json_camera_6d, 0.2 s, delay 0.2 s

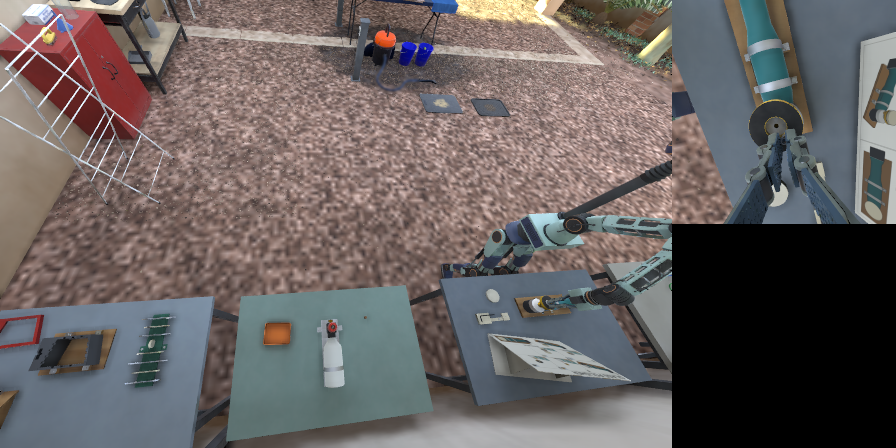R 1153 422 1188, -10 45 89, 10 89 -44, 8. Base. Camera 2117, 10 -46 -88
{"arm": {"position": [1.153, 0.422, 1.188], "rotation": [0.990, -0.041, 0.134, 0.097, 0.894, -0.438], "gripper": 0.008}, "base": [0.000, 0.000, 0.000]}

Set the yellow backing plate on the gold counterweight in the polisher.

{"arm": {"position": [1.150, 0.424, 1.187], "rotation": [0.990, -0.042, 0.134, 0.097, 0.893, -0.439], "gripper": 0.005}, "base": [0.000, 0.000, 0.000]}
